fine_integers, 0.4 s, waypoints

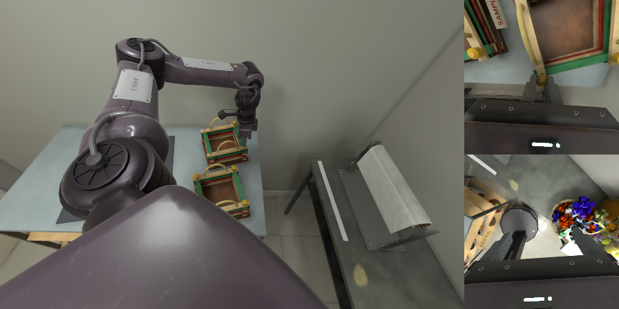R 379 -341 415, 0 0 -100, 0 -100 0, 110. L 471 424 123, 0 0 -100, 69 72 0, 17. Base. Head 50 52. Camera 103 59 696, 39 47 -79, 77 -64 0
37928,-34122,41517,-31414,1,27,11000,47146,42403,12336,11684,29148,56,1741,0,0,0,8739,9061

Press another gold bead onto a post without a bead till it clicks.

38041,-34221,41452,-31409,4,51,11000,47247,42318,11965,11694,29140,57,29,4,8,-5,8718,9064
